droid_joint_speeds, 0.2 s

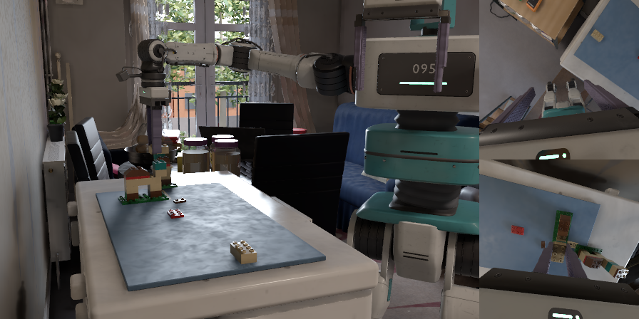R joints 58 108 -58 85 -81 91 17, 266 -664 156, 1 -1 -100, -60 -80 0, 31. L joints 122 9 -84 84 121 -103 81, 372 -15 339, 0 0 -100, 0 -100 0, 128. Torso joints 379. Base. Camera 1314 152 371, -87 -46 -19, -47 88 0

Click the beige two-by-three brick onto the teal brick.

[-0.01, 0.20, -0.29, 0.17, 0.12, -0.28, 0.04, 0.83, 0.00, 0.01, 0.00, 0.02, 0.00, 0.00, 0.01, 0.00, 0.000, 0.000, 0.000, 0.00]
